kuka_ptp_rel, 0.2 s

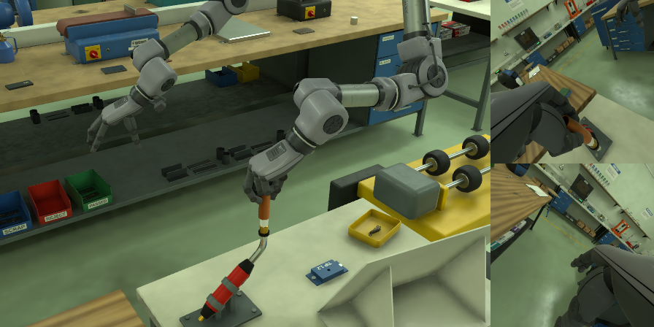R joints 50 -13 22 140 34 -139, 704 -47 1014, 14 -7 -99, 98 -15 15, 96, tips 15 -12 123, 26 105 124, 5 106 125, -16 106 122, -40 102 103. L joints 5 29 94 43 -61 -14, 507 399 1055, 1 -8 -100, -97 26 -3, 15, tips 15 -30 124, 22 -60 125, 5 -60 125, -12 -43 56, -28 -40 51. Torso joints 714. Camera 1009 1249 1685, -41 -77 -49, -88 47 0

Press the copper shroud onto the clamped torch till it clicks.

R: PTP_REL {A1 -0.03, A2 0.01, A3 0.06, A4 0.03, A5 0.02, A6 -0.04}
L: PTP_REL {A1 0.21, A2 -1.25, A3 -2.68, A4 -0.21, A5 1.72, A6 -2.09}
L: GRIP(0.0)
L: SET_thumb({thumb_x 2.2, thumb_y -19.0, thumb_z -12.8})
L: SET_index({index_x -1.0, index_y 9.2, index_z -4.5})
L: SET_middle({middle_x 0.0, middle_y 8.1, middle_z -4.8})
